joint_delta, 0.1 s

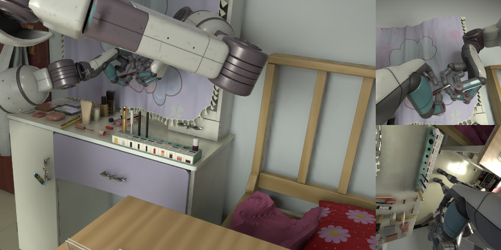R joints 86 46 -65 103 113 -87 162, 620 -55 273, -7 92 -38, -56 -35 -75, 0, tips 26 44 133, 27 72 136, 9 56 78. L joints 38 29 -51 129 -43 -54 90, 629 -36 262, 75 -43 -50, -62 -22 -75, 13, tips 25 -34 134, 27 -81 135, 8 -54 86. Torso joints 487. Base. Camera -440 -879 551, 82 46 -33, 51 -86 8

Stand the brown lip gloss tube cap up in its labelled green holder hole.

R500500500500500500500501t501504498i501496498m500500501 L498503501504501499499513t499510501i497489501m500500506 B500500500
